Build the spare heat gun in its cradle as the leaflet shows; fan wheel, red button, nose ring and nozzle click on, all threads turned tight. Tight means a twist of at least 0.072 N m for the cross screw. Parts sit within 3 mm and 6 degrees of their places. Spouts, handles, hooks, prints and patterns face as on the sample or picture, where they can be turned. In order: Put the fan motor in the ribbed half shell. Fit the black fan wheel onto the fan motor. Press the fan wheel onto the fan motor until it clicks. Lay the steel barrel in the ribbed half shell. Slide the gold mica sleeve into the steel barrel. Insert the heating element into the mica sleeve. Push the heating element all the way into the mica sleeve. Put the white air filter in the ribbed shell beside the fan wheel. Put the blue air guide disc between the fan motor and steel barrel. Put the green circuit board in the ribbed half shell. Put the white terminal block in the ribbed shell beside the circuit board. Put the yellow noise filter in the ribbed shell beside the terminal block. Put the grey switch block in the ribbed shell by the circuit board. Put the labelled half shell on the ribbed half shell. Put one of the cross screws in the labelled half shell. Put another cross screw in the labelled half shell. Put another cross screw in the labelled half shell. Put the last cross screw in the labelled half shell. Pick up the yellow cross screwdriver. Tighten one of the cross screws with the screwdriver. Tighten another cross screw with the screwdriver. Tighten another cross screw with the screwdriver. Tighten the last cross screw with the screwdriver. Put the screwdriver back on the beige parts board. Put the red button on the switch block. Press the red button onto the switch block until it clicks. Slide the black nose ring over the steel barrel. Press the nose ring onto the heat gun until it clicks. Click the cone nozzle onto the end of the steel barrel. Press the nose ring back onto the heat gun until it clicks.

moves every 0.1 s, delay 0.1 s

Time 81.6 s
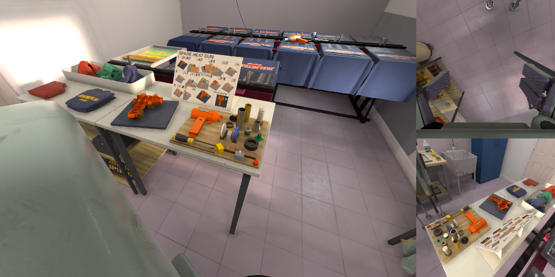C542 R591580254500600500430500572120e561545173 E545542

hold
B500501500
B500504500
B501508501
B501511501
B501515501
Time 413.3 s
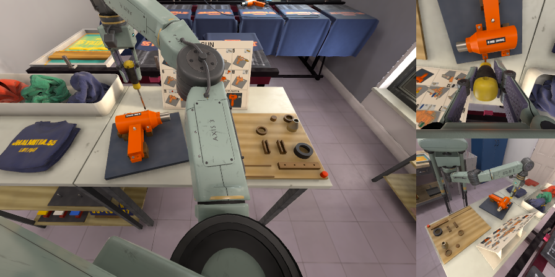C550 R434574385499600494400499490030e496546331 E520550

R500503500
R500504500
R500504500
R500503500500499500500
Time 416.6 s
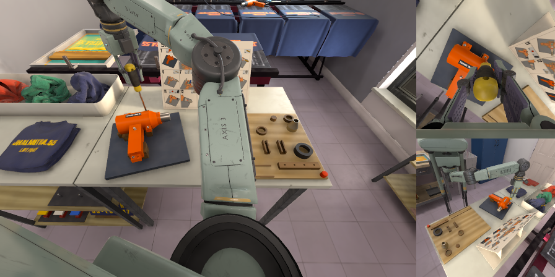C550 R433577387495600505569500572030e504542331 E520550

R501505501500560500500
R501505500500560500500
R501505500500559500500
R501505500499559500500
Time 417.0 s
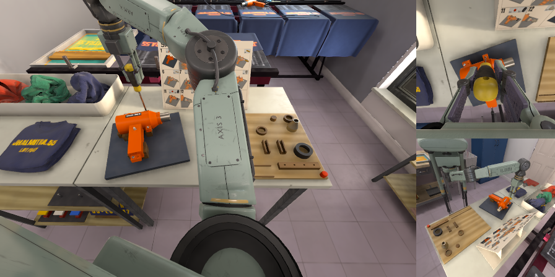C550 R434577387501600506598500482030e502540329 E520550

R501505500499559500500
R501505499500558500500
R501505499500556500500
R500505499499546500500
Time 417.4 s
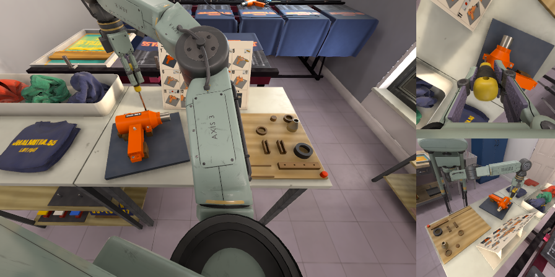C550 R434577387505600503548500412030e499538328 E520550

R500505500499534500500
R500502500499514500500
R500499500499498500500
R500498500500484500500
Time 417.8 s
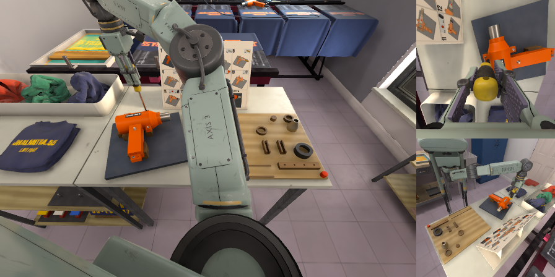C550 R434577386505600500502500400030e497537328 E520550

R500497500500474500500
R500497501500460500500
R499499502500449500500
R499500502500444500500
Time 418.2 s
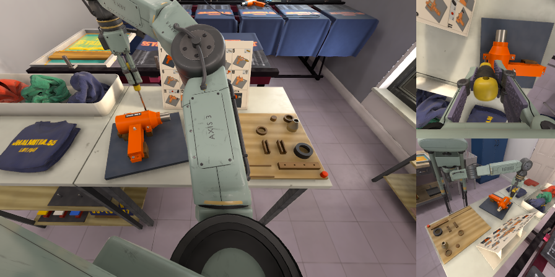C550 R434576386505600502540500408030e498537328 E520550

R499500501500442500500
R498500500501443500500
R498500500501442500500
R499500500500443500500
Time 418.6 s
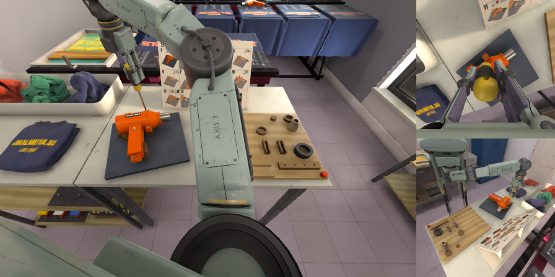C550 R434576387502600506595500470030e501539329 E520550

R499500500500442500500
R499500500500442500500
R498499499500442500500
R498500498500444500500
